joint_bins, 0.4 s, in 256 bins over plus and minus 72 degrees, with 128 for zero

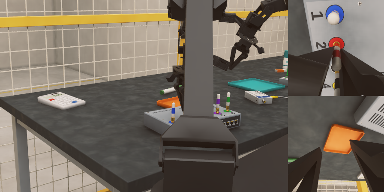R joints 39 8 103 -11 43 17, 442 -196 160, 42 17 -89, -46 89 -5, 36. L joints 49 40 63 0 77 -70, 405 69 79, -1 0 -100, 87 -49 -1, 8. Camera -217 846 376, 69 -68 -26, -70 -71 2

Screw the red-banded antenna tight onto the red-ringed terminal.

128 128 128 128 128 128 137 128 128 128 128 129 38 88
